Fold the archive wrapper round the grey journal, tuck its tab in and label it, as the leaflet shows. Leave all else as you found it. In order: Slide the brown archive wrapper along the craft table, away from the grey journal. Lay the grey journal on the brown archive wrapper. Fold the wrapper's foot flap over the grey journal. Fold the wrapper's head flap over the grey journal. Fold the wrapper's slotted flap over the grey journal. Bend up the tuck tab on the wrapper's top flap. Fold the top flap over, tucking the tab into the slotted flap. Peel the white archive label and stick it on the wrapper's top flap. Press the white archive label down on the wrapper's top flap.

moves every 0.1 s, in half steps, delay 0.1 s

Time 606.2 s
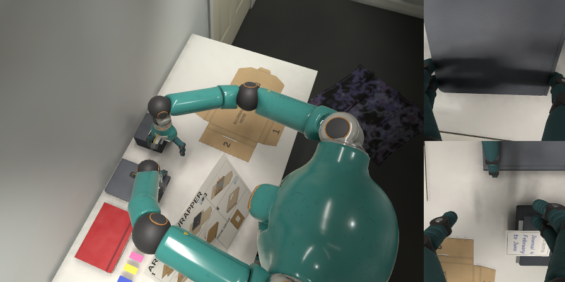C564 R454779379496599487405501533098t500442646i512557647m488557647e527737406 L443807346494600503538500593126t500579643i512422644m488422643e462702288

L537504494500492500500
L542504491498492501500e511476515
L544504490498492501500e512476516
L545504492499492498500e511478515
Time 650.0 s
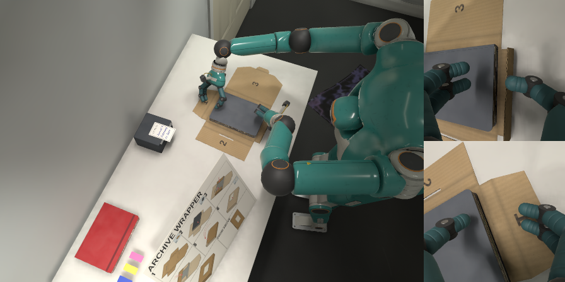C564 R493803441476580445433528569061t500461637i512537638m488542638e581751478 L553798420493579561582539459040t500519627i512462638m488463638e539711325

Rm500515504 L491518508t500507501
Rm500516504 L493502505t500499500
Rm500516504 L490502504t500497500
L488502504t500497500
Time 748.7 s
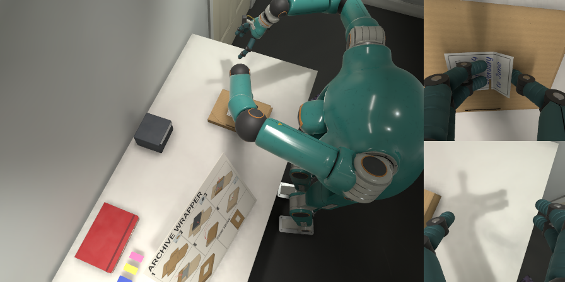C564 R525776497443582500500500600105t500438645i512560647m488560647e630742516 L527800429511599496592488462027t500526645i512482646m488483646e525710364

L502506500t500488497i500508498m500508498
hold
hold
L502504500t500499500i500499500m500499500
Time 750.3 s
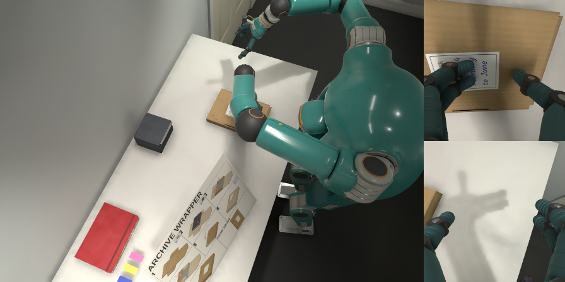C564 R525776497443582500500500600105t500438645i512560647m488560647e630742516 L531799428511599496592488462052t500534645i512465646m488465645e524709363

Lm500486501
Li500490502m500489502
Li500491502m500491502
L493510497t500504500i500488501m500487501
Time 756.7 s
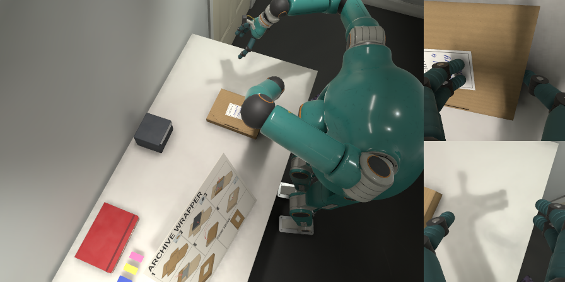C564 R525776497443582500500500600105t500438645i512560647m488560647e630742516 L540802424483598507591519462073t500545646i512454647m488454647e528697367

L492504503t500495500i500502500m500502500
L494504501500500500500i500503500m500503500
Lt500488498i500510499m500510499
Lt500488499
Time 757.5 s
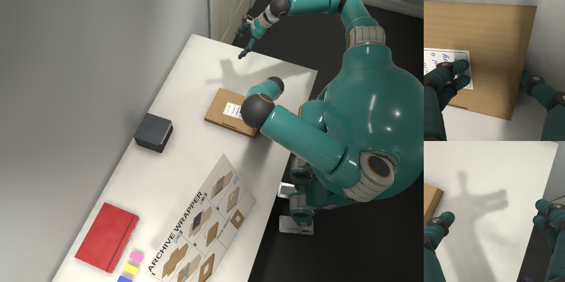C564 R525776497443582500500500600105t500438645i512560647m488560647e630742516 L538802424481598508590521462062t500540645i512460646m488460646e528696367

L502504498499500496500t500499500i500500501m500501500
L506500497497500494500t500506500i500495500m500495500
L509496495t500505500i500496500m500497500
L511490494t500509500i500492500m500492500
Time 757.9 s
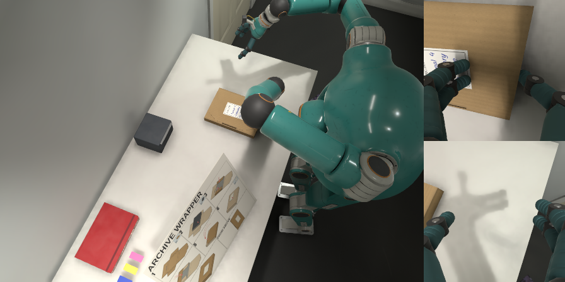C564 R525776497443582500500500600105t500438645i512560647m488560647e630742516 L539802424482598508590520462062t500540646i512460647m488460646e528696367

L512482496499500496500t500506500i500495500m500495500
L508468497
L504454497500500500500t500503500i500497500m500496500
L508444497501500508500
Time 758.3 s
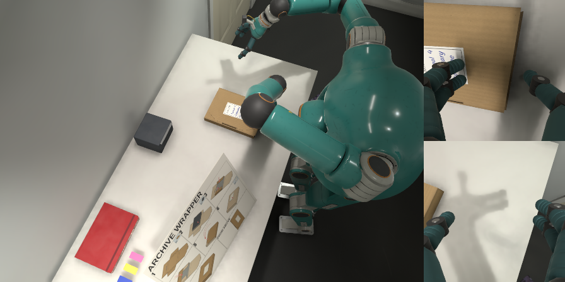C564 R525776497443582500500500600105t500438645i512560647m488560647e630742516 L541798423484598507591518462077t500548646i512454647m488454647e527694366

L515438494502500514500t500503500i500496500m500496500
L521428489503500520500t500505500i500495500m500495500
L526420486504500524500t500504500i500497500m500497500
L526424486504500526500t500506500i500494500m500494500e544424510
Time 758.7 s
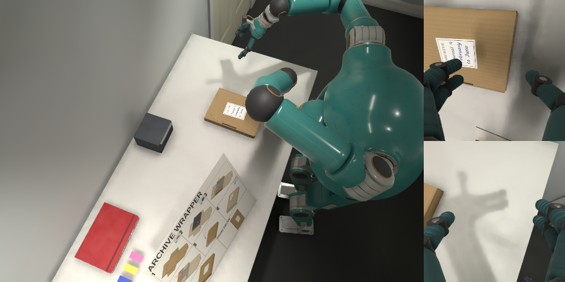C564 R525776497443582500500500600105t500438645i512560647m488560647e630742516 L544784422474596509589527462084t500551646i512450647m488450647e531681365

L523434488504500524500e544434510
L513460492
L504486497499500504500
hold
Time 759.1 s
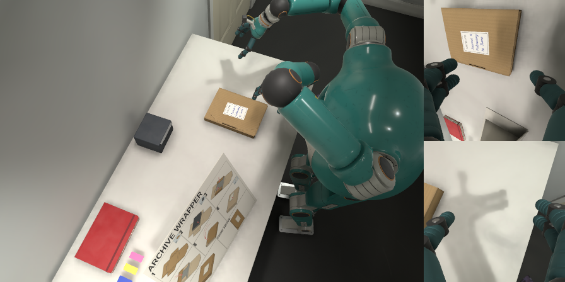C564 R525775497442582500500500600105t500438645i512560647m488560647e630742516 L548770419460591511583542463095t500557646i512444647m488445647e539668366

L498502502500500500500
hold
hold
hold
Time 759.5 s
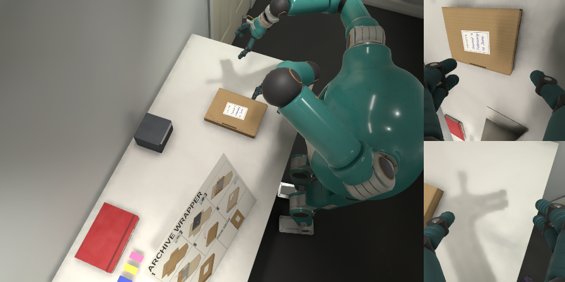C564 R525776497443582500500500600105t500438645i512560647m488560647e630742516 L548770419459591511583542463096t500557646i512444647m488444647e539668367

hold
hold
hold
hold
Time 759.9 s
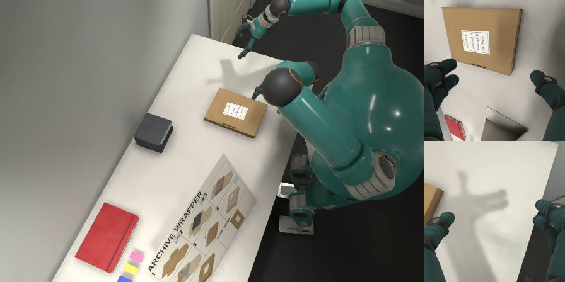C564 R525776497443582500500500600105t500438645i512560647m488560647e630742516 L548770419459591511583542463096t500557646i512444647m488444647e539668367

hold
hold
hold
hold
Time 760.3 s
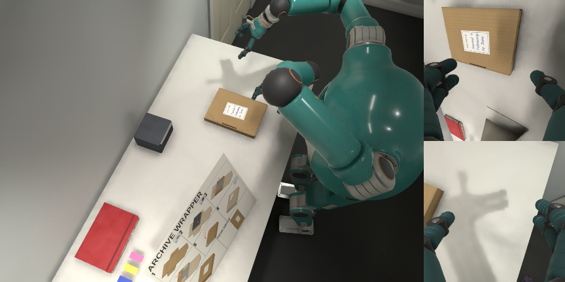C564 R525776497443582500500500600105t500438645i512560647m488560647e630742516 L548770419459591511583542463096t500557646i512444647m488444647e539668367

done
